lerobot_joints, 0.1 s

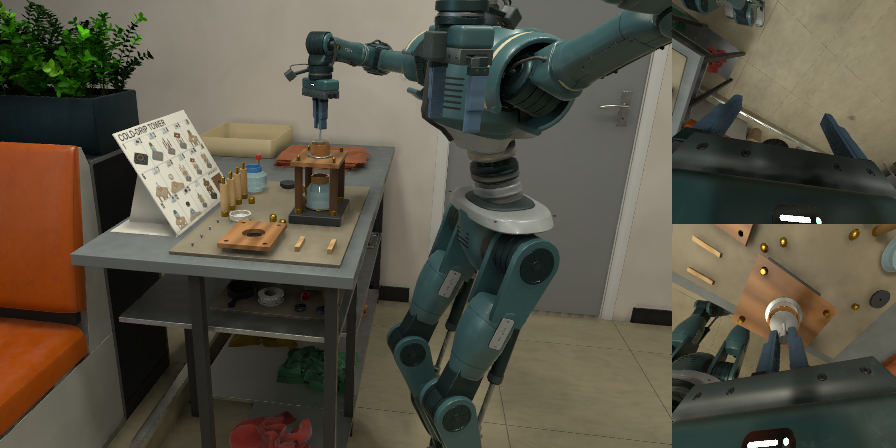R joints 78 84 -67 129 -84 100 24, 322 -337 273, -1 0 -100, 38 -92 0, 13. L joints 26 118 -6 116 122 -98 20, 290 420 413, 0 0 -100, 0 100 0, 110. Torso joints 459. Base. Camera 632 1150 534, -22 -91 -34, -97 23 2
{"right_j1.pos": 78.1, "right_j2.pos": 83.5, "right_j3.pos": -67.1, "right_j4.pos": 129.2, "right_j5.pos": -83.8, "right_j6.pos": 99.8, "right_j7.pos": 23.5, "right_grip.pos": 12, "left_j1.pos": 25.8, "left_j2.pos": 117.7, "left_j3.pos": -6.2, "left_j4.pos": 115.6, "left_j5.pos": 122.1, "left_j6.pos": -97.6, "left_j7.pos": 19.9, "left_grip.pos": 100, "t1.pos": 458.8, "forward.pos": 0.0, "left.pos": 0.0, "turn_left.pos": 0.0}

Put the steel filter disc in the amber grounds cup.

{"right_j1.pos": 77.5, "right_j2.pos": 83.6, "right_j3.pos": -67.5, "right_j4.pos": 129.7, "right_j5.pos": -84.9, "right_j6.pos": 99.1, "right_j7.pos": 23.8, "right_grip.pos": 0, "left_j1.pos": 25.9, "left_j2.pos": 117.6, "left_j3.pos": -6.2, "left_j4.pos": 115.6, "left_j5.pos": 122.1, "left_j6.pos": -97.6, "left_j7.pos": 19.9, "left_grip.pos": 100, "t1.pos": 458.8, "forward.pos": 0.1, "left.pos": 0.1, "turn_left.pos": 0.0}
